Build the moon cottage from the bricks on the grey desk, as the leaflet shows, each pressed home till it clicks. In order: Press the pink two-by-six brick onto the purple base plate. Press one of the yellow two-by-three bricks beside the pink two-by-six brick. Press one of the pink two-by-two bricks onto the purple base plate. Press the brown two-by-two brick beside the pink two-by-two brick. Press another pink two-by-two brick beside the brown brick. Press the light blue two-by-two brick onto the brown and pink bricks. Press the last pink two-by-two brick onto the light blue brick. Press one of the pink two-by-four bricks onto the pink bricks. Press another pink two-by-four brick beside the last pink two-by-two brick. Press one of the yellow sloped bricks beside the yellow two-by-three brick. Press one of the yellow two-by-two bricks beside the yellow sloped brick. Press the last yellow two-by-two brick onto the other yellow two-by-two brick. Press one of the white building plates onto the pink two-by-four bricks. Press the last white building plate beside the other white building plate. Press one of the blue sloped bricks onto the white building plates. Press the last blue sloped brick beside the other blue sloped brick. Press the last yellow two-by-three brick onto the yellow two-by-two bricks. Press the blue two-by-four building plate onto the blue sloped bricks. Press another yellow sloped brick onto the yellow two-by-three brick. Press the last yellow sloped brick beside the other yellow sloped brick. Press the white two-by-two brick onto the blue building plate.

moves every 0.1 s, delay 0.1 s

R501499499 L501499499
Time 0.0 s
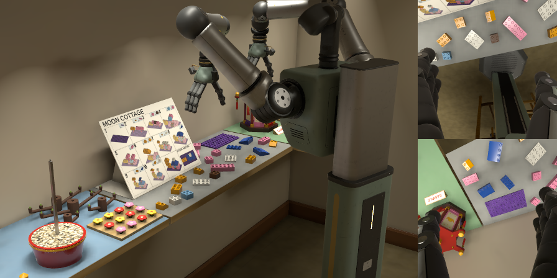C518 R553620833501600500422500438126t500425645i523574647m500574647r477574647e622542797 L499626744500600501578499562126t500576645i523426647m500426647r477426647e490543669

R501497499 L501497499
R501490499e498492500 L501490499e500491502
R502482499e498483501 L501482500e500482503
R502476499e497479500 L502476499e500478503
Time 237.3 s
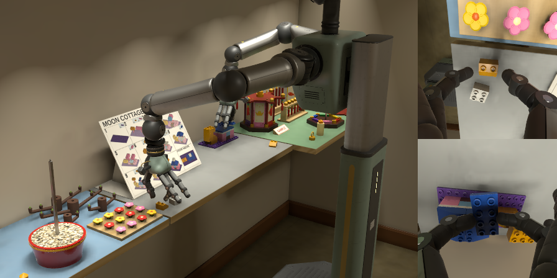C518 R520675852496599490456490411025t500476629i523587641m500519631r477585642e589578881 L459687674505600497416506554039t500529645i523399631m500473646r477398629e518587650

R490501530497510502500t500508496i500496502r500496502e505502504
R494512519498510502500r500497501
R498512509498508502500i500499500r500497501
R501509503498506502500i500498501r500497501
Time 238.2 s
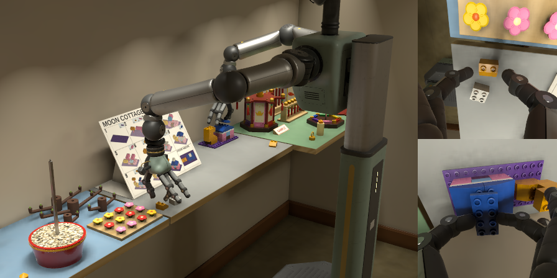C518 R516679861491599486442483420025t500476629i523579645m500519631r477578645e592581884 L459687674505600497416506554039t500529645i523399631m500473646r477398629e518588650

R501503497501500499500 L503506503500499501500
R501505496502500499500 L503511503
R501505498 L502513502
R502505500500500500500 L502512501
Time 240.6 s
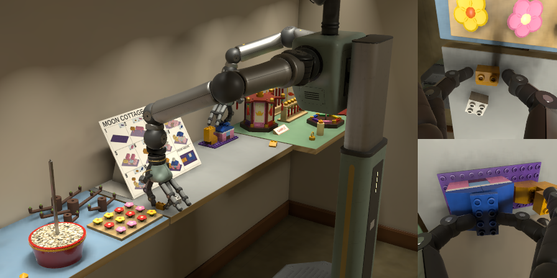C518 R517681860488598482443479421025t500476629i523578645m500519631r477578645e594584885 L460695675504600497416505554039t500529645i523399631m500473646r477398629e516588651

R501502500
R501502500
hold
hold
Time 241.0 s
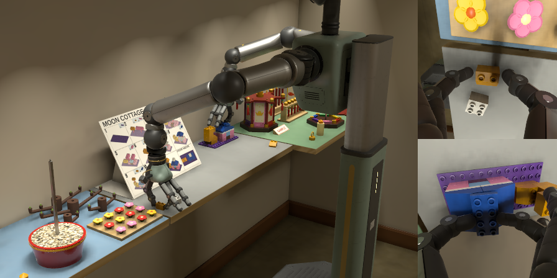C518 R516682860489598483443479421025t500476629i523578645m500519631r477578645e594584885 L460695675504600497416505554039t500529645i523399631m500473646r477398629e516588651

R501501500t500504499m500493497
R501500500t500500501m500499500
R501499500t500499500m500501500
R501496500
R501489500t500498500m500502500
R502482500t500496500i500508496m500505500r500508496
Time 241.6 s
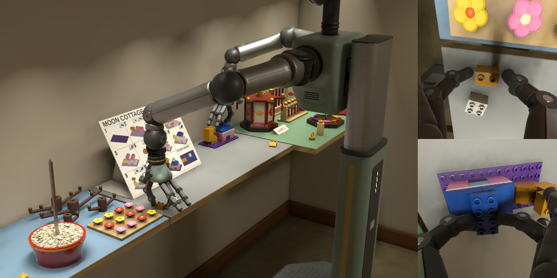C518 R516681860489598483443479421026t500476629i523578645m500519631r477578645e594584885 L460695675504600497416505554039t500529645i523399631m500473646r477398629e516588651

R502480500t500494500i500513493m500508500r500514492
R502483500t500491500i500514492m500510499r500518489
R504491504502500499500t500489505i500513491m500511503
R508499510503500498500t500488509i500511492m500512507r500512491
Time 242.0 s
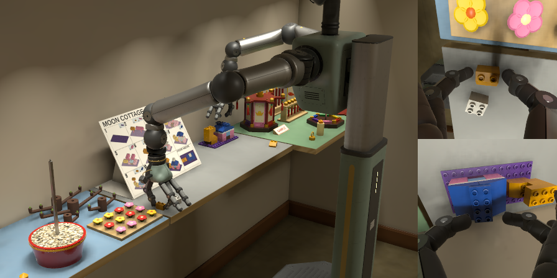C518 R516673860489598483443480421041t500470629i523590639m500528631r477592637e595580886 L460695675504600497416505554039t500529645i523399631m500473646r477398629e516588651

R513503517504500497500t500489512i500510492m500512511e502494501
R517505522504500497500t500490512i500507495m500508512r500506495
R513506517504500497500t500494508m500507509
R508507510504500498500t500498504i500502498
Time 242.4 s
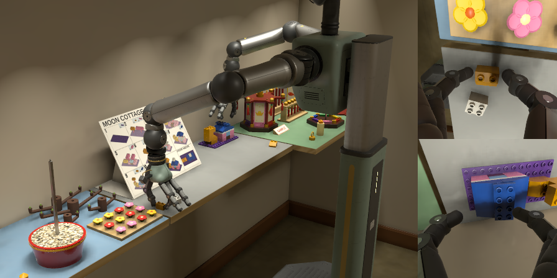C518 R522675868493599489442487420068t500456642i523601630m500542643r477601630e596578886 L460695675504600497416505554039t500529645i523399631m500473646r477398629e516588651

R504508503502500499500
R502511500
R501512500
R502512500t500499500
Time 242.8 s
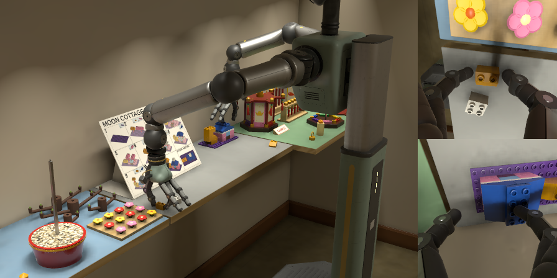C518 R523679869494599491442489419071t500455645i523602629m500543646r477602629e596580886 L460695675504600497416505554039t500529645i523399631m500473646r477398629e516588651

R502516501t500499500i500500501
R502518501t500499500
R502518501i500500501m500501503
R502515500
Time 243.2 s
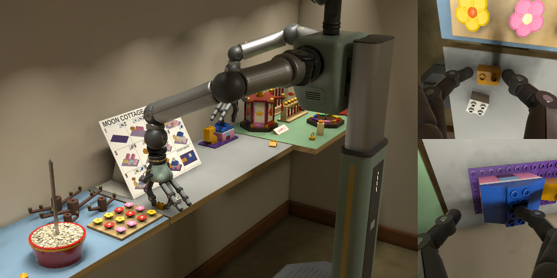C518 R523681869492599489442486419072t500454645i523603629m500544644r477602629e597581887 L460694674504600497416505554039t500529645i523399631m500473646r477398629e516588652

R502507500
R502499500i500501499m500501505
R502495499
R501492499
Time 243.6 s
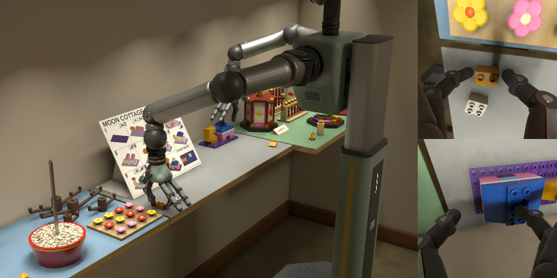C518 R523680870493599489442487419072t500454645i523601630m500544647r477602629e597581887 L460695675504600497416505554039t500529645i523399631m500473646r477398629e516588652

R501493499
hold
Rm500500499
Rm500499498
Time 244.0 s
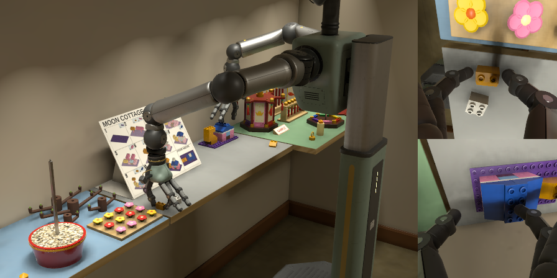C518 R523678869494599491442489419073t500454645i523601630m500545649r477602629e596580886 L460695674504600497416505553039t500529645i523399631m500473646r477398629e517588651

hold
Rm500500499
Rt500496501m500505500
Rt500487503m500515502
Rt500478502m500524501
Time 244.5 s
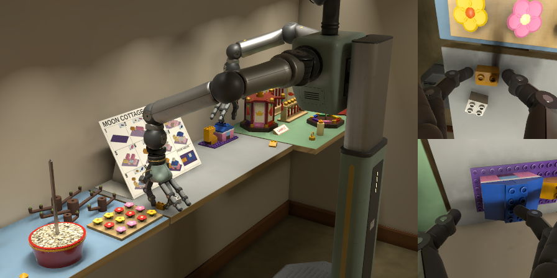C518 R523678869495599491442490419073t500454645i523601630m500544647r477602629e596580886 L460695675504600497416505554039t500529645i523399631m500473646r477398629e516588651

Rt500474499m500525499
Rt500481498m500517498
Rm500509498
Rt500494498
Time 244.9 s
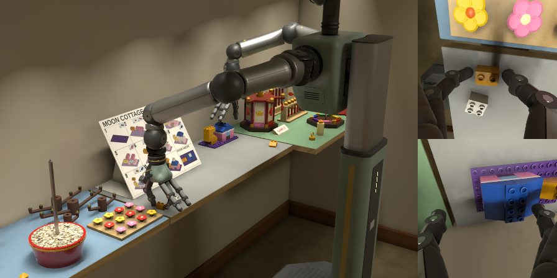C518 R523678869495599491442490419124t500430646i523601630m500571647r477602629e596580886 L460695675504600497416505554039t500529645i523399631m500473646r477398629e516588651

Rt500497499
R502499500t500501500m500499500 Lt500498500i500498498m500501500
R502496500t500505500m500495500 Lt500495500m500504500
R502492500500499500500t500509500m500491500 L501499501t500491500m500508500
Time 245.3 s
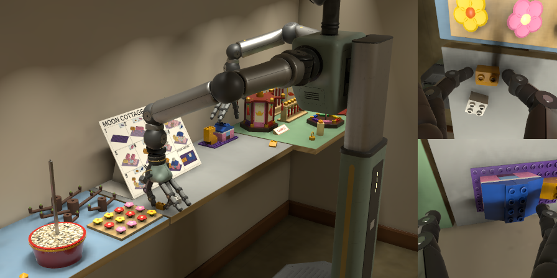C518 R523678869495599491442490419126t500425645i523601630m500574647r477602629e596580886 L460695675504600497416505554038t500529645i523399631m500473646r477398629e516588651

R507491497500493500500t500511500m500490500 Lt500499500i500498498m500501500
R513492492500486500500t500510500m500489500 L501499500t500491497i500499499m500513496r500502502
R522497487501478500500t500508500m500489500e507490503 Lt500480492i500502501m500530486r500505504
R530503483501473500500t500507500m500489500 L501498500t500468485i500504504m500544474r500506505
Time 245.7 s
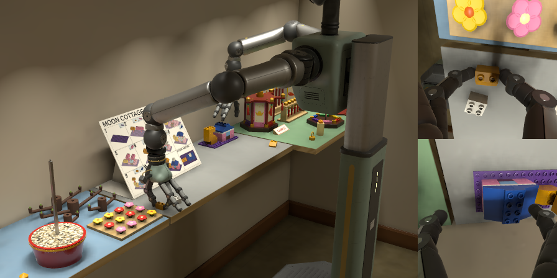C518 R525675868496599491451490413109t500436645i523601630m500562647r477602629e598577887 L460695675504600497416505554030t500524645i523400631m500477646r477398629e516588651

R534507481501471500500t500506499m500489499 L501493500t500468484i500506505m500544473r500506505
R536508480501470499500t500506499m500489499 L502486501t500468483i500506504m500544473r500506505
R535507480500471499500t500507500m500489500 L505476505t500468484i500505504r500506505
R535508479500470500500t500508500m500489500 L508470512t500469484i500504503r500507505
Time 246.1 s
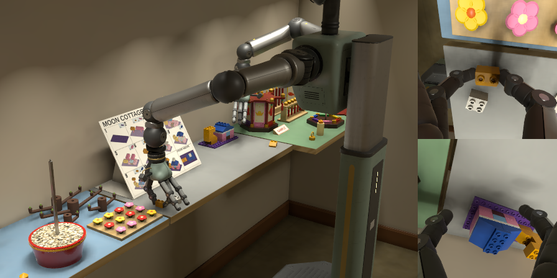C518 R539677860500600492492492401088t500443645i523601630m500549646r477602629e603575890 L460692675504600497416505554025t500522644i523406637m500480645r477404635e517588651

R535509479501470500500t500508500m500488501e508497504 L518471527i500505503r500507504
R536509479501470500500t500509500m500488500e505497502 L527475541i500503502r500506504
R536508480500471500500t500509500m500488500e505498502 L531483550r500506504
R534508480500471500500t500509500m500495500 L532489555500501499500i500503501r500507504
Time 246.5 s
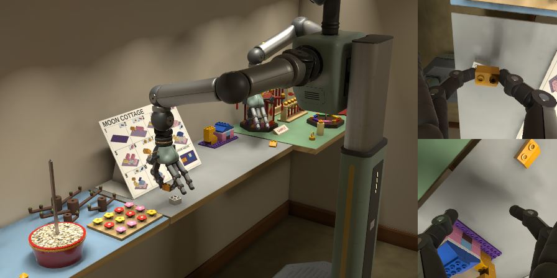C518 R554681851503600494537493407068t500451645i523601630m500536647r477602629e607574892 L467680686504600497416505554025t500522644i523412641m500480645r477412640e520588648

R533509481501470500500t500509500m500495500 L532492558i500502501r500503502
R530510483501471500500t500509500m500496500 L529493557
R525509486500471500500t500510500m500497500 L527493557i500504502r500501500
R519509489500472501500t500511500m500498500 L526493559r500500499
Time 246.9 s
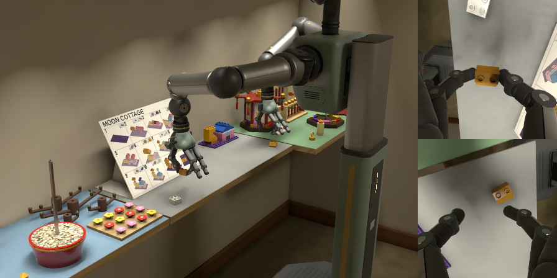C518 R568685842505600496574494433051t500460645i523601630m500529647r477602629e608575892 L479676710504600496416505554025t500522644i523414641m500480645r477416643e513585655

R512508493500476501500t500508498i500500499m500487496r500498501e494501498 L525493561e469486543
R507506497500482500500t500501500i500501499m500499500r500500499 L523493561500501500500i500503501r500502501e469481549
R503503499500490500500t500502500r500501499 L520492561i500503501r500505502e471482555
Rt500502501m500506502 L519493561e476480561
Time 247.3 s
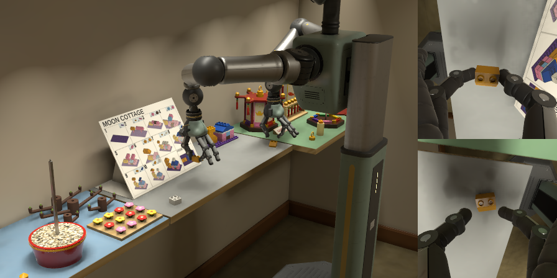C518 R574688839505600498593495464034t500470645i523599632m500521645r477601630e606576891 L489674737504600496417505555025t500522644i523418644m500480645r477417643e500579673

Rt500503500i500504496r500501500 L517493561i500503501e481481562
L515493561501501500500e486489561
L513493563e491492564
Ri500502498 L512494563
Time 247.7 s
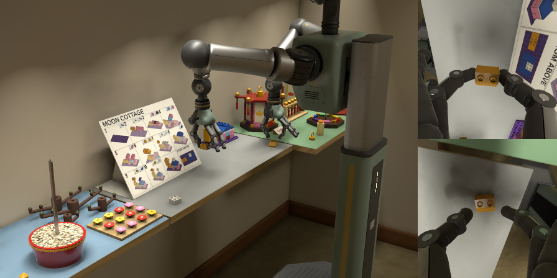C518 R574688839505600498594495466038t500471645i523600631m500526647r477603629e606576891 L496671764504600496417505556025t500522644i523422645m500480645r477422645e491572700

L510493564e502489565
L509493562500501500500e508486564
L507493562e512493562
L506493563e515500559
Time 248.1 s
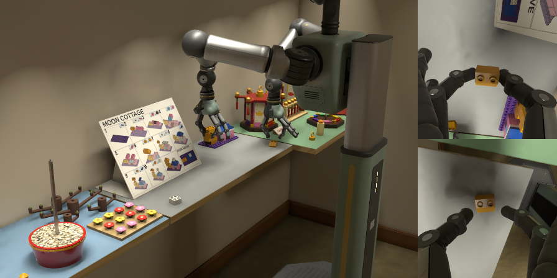C518 R574688839505600498594495466038t500471645i523599632m500526647r477603629e606576891 L500668792505600496418506556025t500522644i523422645m500480645r477422645e491567728

L505493564e520502559
L503494564501501501500e525504559
L502496560e529506556
L501498554
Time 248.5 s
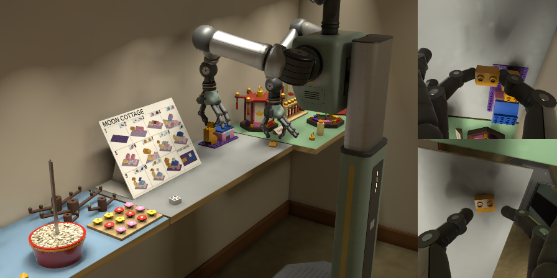C518 R574689839505600498594495466038t500471645i523599632m500526647r477603629e606576891 L502666821505600496418506557025t500522644i523422645m500480645r477422645e500567755

L500503544501501501500
L499508533
L499511517
L499510506
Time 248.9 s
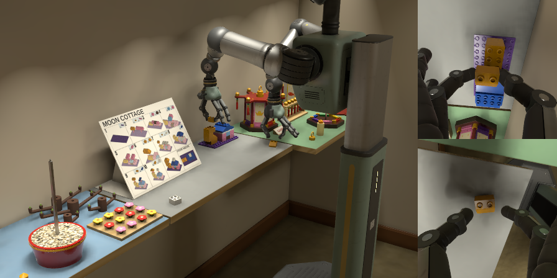C518 R574689839505600498594495466038t500471645i523599632m500526647r477603629e606576891 L503668841505600496419506558025t500522644i523422645m500480645r477422645e513572774

L500506500
hold
hold
hold
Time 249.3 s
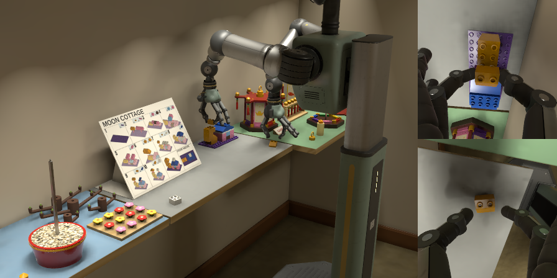C518 R574688839505600498594495466038t500471645i523599632m500526647r477603629e606576891 L502671843504600496419506558025t500522644i523422645m500480645r477422645e515574777

hold
hold
R500499498 L499499497
R499499497 L499500496
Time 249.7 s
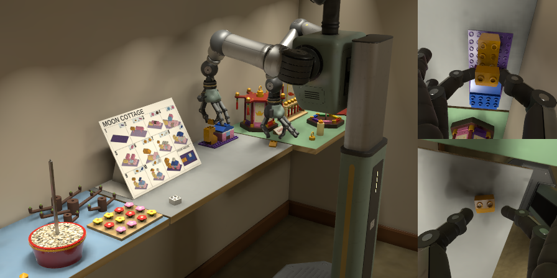C518 R574689839505600498594495466038t500471645i523599632m500526647r477603629e606576891 L502671843504600496419505558025t500522644i523422645m500480645r477422645e515574777

hold
hold
hold
R500505499 L502502499501500500500
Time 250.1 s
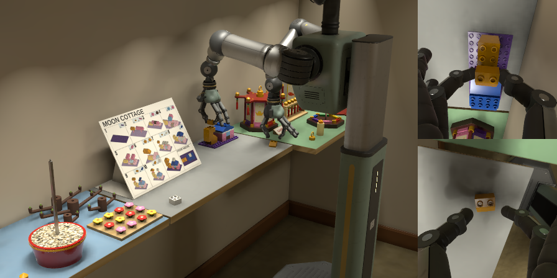C518 R574688839505600498594495466038t500471645i523599632m500526647r477603629e605576891 L502671843504600496419505558025t500522644i523422645m500480645r477422645e514574776

R499510499 L503506499501500499500
R499512499 L502507499
R499512499 L501506498
R500510499 L501504498
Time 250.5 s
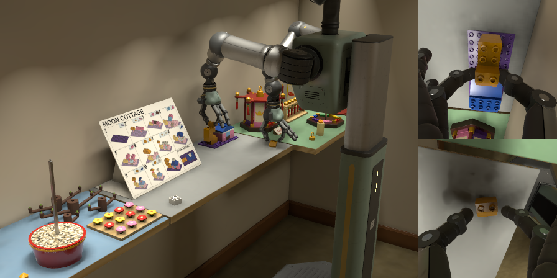C518 R574693839505600498594494466038t500471645i523599632m500526647r477603629e604579891 L503673843505600497419506558025t500522644i523422645m500480645r477422645e514576776

R500507499 L501505498
L501506498
L500506498
hold
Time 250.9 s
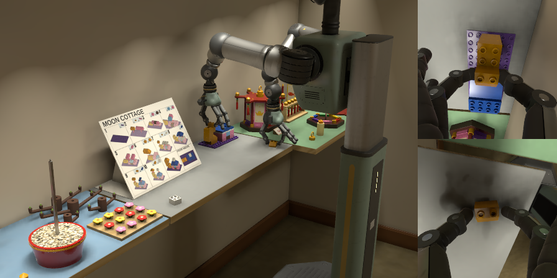C518 R574696839505600498594495466038t500471645i523599632m500526647r477603629e604581891 L503674843505600498419505558025t500521643i523422645m500479645r477422645e514577776

L500505497500500500500
L500504497
L500503497
hold
L501502498
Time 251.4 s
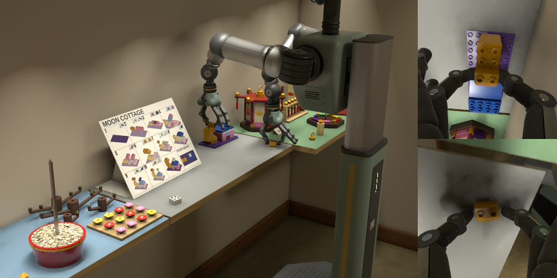C518 R574696839505600498594495466038t500471645i523599632m500526647r477603629e604581891 L503674843505600498419505558024t500521643i523422645m500479645r477422645e514577776

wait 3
R500500499t500504500m500496500 L500502497t500484494m500525490
Rt500507500m500495500 L500501497t500499500m500501500
Rt500505500m500494500 Lt500501500m500500501
Rt500505500m500494500 L501500498
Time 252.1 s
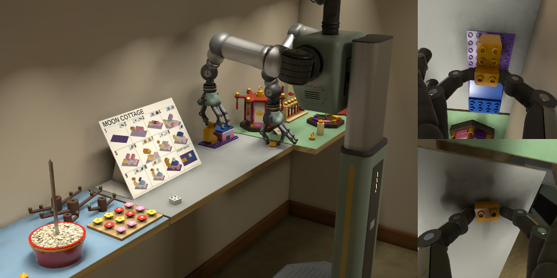C518 R573696839505600498594495466031t500475645i523599632m500523647r477603629e604581891 L503674843505600498419505558027t500522644i523422645m500478645r477422645e514577776

Rt500505498m500491497 L501498498t500501500m500501500
R501498499t500518493i500501499m500472488r500497502 L501495498m500500499
R501494499t500529486i500498502m500458475r500494505 L500491498t500502500m500499499
R500487499500501500500t500533483i500495504m500454470r500493505 L500487496
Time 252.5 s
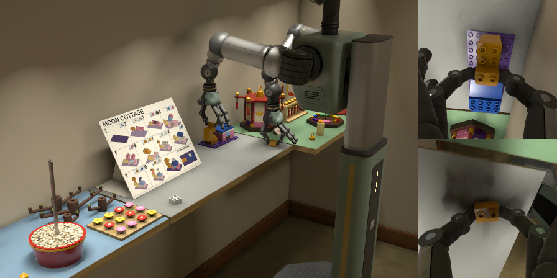C518 R574696839505600498594495466026t500477644i523599633m500521646r477601631e604581891 L503673843505600497419506558030t500524644i523422645m500476646r477422645e514576776

R494479498500502500500t500533483i500494505m500454470r500494505 L502486485501497500500m500499499
R485473498500502500500i500494505r500494505 L503488471501493500500t500502500i500492496m500498500r500492496
R469471498501503500500t500532484i500495504r500493504e487479491 L502495456501490499500t500502501i500486493m500498501r500486492
R454472499501504500500r500493505e478480485 L503501445501487498500t500503501i500482490m500498501r500486492
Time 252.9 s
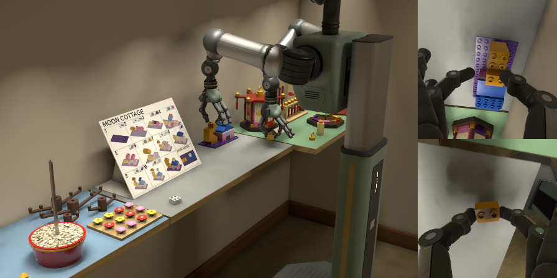C518 R569686839505600498593495463025t500478644i523592638m500520646r477594636e604576890 L503668835505600499415504552033t500526644i523419643m500475645r477419643e508572768

R446475500500505500500e474485482 L503504438501486498500i500484490r500484490e468500441
R443479500500505500500i500498501r500493504 L502505437501486499500i500489491m500499501r500488491
R443480500500505500500r500495503 L502505437501487499500i500493494r500490493
R443480500500505500500 L501506436501487499500
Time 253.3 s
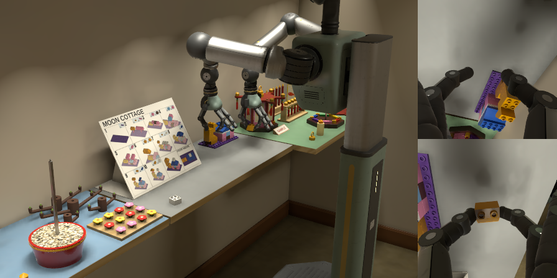C518 R545676839505600498590494456025t500478644i523587641m500520646r477586641e594569883 L504670809506600503406505533037t500528645i523401633m500473646r477402633e494572743

R443480500500505501500r500496502 L499505438501487499500t500501500i500496496
R442480500500505501500 L497506437501486499500r500499499e495505435
R446483500501505501500 L495506438501486499500
R448485500501505501500 L494505437501486499500
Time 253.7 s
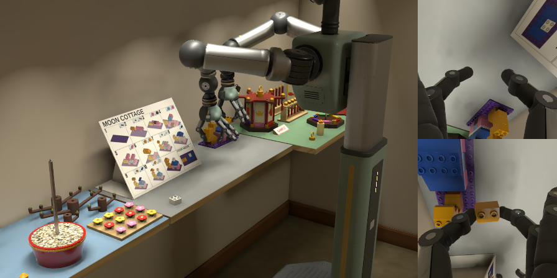C518 R519668839505600497586494450025t500478644i523584643m500520646r477582644e581566871 L503673781506600506401505513038t500529645i523402633m500473647r477398630e489575714

R457493501500505501500r500498501 L493505439501487500500
R467501501500505501500 L491506439501486500500i500496496
R483507501501504501500 L490505441501486500500
R494508502 L488505441501487500500
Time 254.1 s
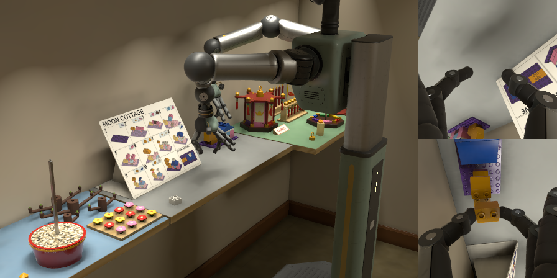C518 R502666838505600497582494444025t500478644i523584643m500520646r477580644e569568857 L498676754505599510400505492039t500529645i523402633m500473647r477398629e495579682

R500505502500501501500 L486505441501487501500i500493494
L484506441501486501500
L482506442501486500500i500496496
L479506443501486501500
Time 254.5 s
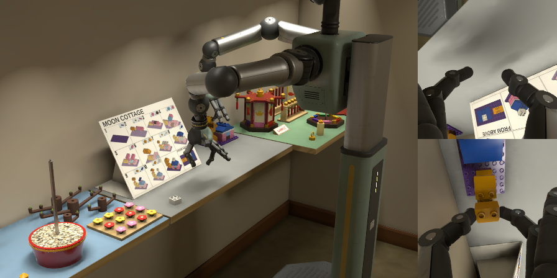C518 R501668839504600497582495442025t500478644i523584643m500520646r477580645e568570855 L492679728502599513404505472039t500529645i523398629m500473647r477397629e512585656

L477507444501487501500
L475507444501486501500i500497497e533511478
L474506448501486501500i500496496e526511484
L474506453501486502500i500496496
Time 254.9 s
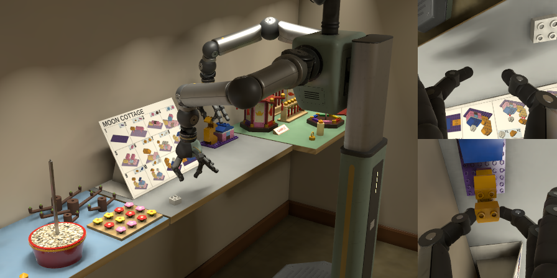C518 R501668839504600497582495442025t500478644i523584643m500520646r477580645e568571855 L481682703498599515412506452039t500529645i523401632m500473647r477397629e529590642

L479507462501487502500i500496496
L484508470500487501500i500496496
L490507482500489501500i500496496
L496506491500491501500
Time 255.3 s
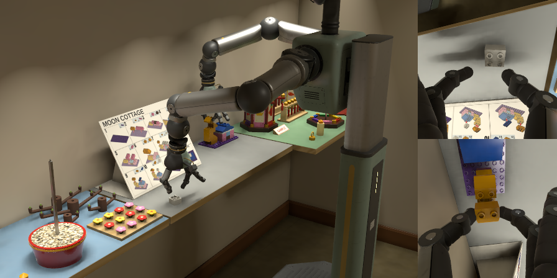C518 R501668839504600497582495442025t500478644i523584643m500520646r477580645e568570855 L472686687494598516423506436039t500529645i523401633m500473647r477397629e535592638

L499503497
L501500499500499501500
Li500496496
hold
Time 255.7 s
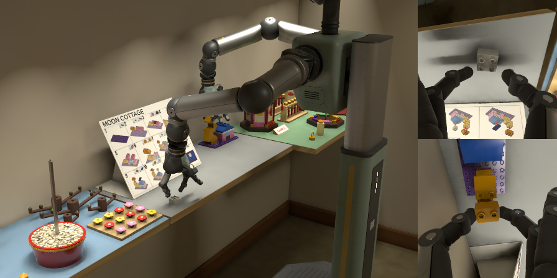C518 R501668839504600497582495442025t500478644i523584643m500520646r477580645e568570855 L471687685492598516427505432039t500529645i523402633m500473647r477397629e536592638

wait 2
L501499502i500496496
R503499501 L502498503
L502498503
R502499501
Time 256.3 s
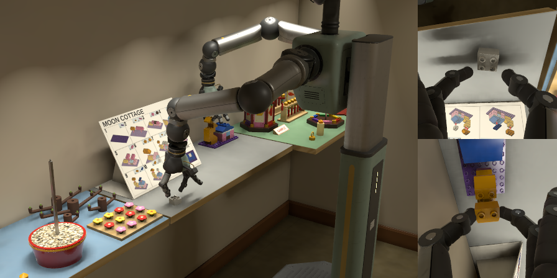C518 R501668839504600497582495442025t500478644i523584643m500520646r477580645e568570856 L471687686492598516427505432039t500529645i523402633m500473647r477397629e536592638

Li500496496
hold
R501500500 L501500500
R500503499500501499500 L502504499
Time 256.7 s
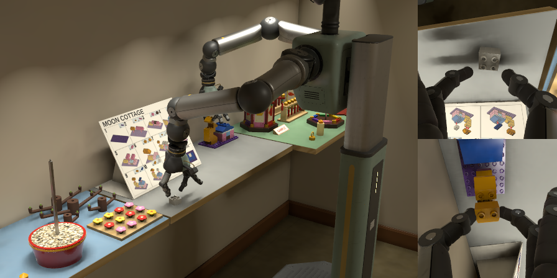C518 R501668839504600497582495442025t500478644i523584643m500520646r477580645e568570856 L471687686492598516427505432039t500529645i523402633m500473647r477397629e536592638

R499506497500501498500 L503509497i500496496
R499508497 L503512497
R501510500 L502512499
R503510501 L501509500
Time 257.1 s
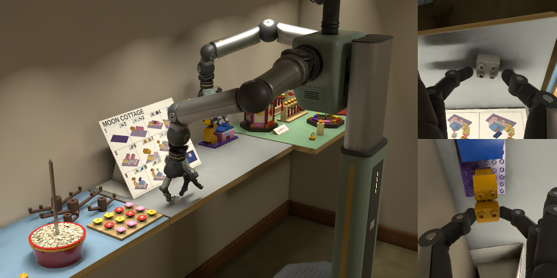C518 R500672838506600497581493442025t500478644i523584643m500520646r477580645e566572853 L472692686492598516427505432039t500529645i523403634m500473647r477397629e535592638

R503508502500500500500 L502506500i500496496
R502506501
R502505500 L501500500
R502505500
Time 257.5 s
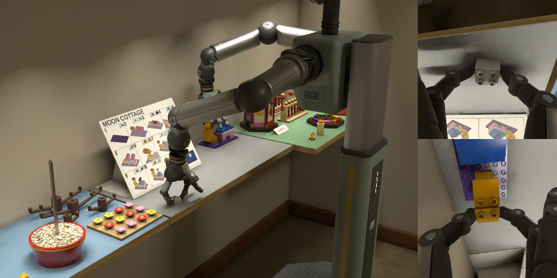C518 R500675838506600497581493442025t500478644i523584643m500520646r477580645e565575853 L472694686492598516427505432039t500529645i523403634m500473647r477397629e534592639

R502507500
R502509500 Li500496497
R502509501 L501499501
R502508501
